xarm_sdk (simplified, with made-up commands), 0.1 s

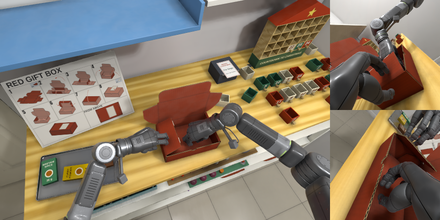R 513 -102 17, 11 0 -99, 2 100 1, 18, tips 15 32 123, 23 63 124, 6 67 125, -10 40 65, -22 39 58. L 501 53 83, 19 -55 -81, -8 82 -57, 38, tips 15 -20 125, 23 -71 125, 6 -74 125, -10 -40 66, -21 -39 60. Base. Camera 188 117 795, 55 -14 -83, -22 -97 2
right.set_servo_cartesian([512.7, -102.2, 16.8, 179.6, 6.4, 179.0])
right.set_gripper_position(162)
right.move_thumb(14.6, 31.7, 122.9)
right.move_index(23.2, 62.9, 123.5)
right.move_middle(5.9, 66.9, 125.1)
right.move_ring(-9.6, 40.3, 65.2)
right.move_little(-21.5, 39.3, 58.2)
left.set_servo_cartesian([501.4, 53.3, 83.2, -145.0, 6.4, -169.7])
left.set_gripper_position(333)
left.move_thumb(15.0, -20.1, 124.6)
left.move_index(23.1, -71.2, 124.9)
left.move_middle(6.3, -74.0, 125.3)
left.move_ring(-9.6, -40.1, 66.2)
left.move_little(-21.1, -39.0, 59.9)
base.move(0.0, 0.0, 0.0)

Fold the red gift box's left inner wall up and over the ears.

right.set_servo_cartesian([511.0, -105.6, 2.3, 180.3, 6.0, 179.2])
right.set_gripper_position(217)
right.move_thumb(14.7, 27.8, 123.9)
right.move_index(23.8, 66.4, 124.9)
right.move_middle(5.9, 67.0, 125.1)
right.move_ring(-9.7, 40.4, 65.4)
right.move_little(-21.3, 39.3, 58.2)
left.set_servo_cartesian([505.3, 39.6, 80.6, -145.9, 6.7, -169.8])
left.set_gripper_position(341)
left.move_thumb(15.3, -19.8, 124.5)
left.move_index(23.4, -73.7, 125.4)
left.move_middle(6.3, -73.9, 125.1)
left.move_ring(-9.6, -40.1, 66.6)
left.move_little(-20.8, -39.7, 59.5)
base.move(0.0, -0.1, 0.0)
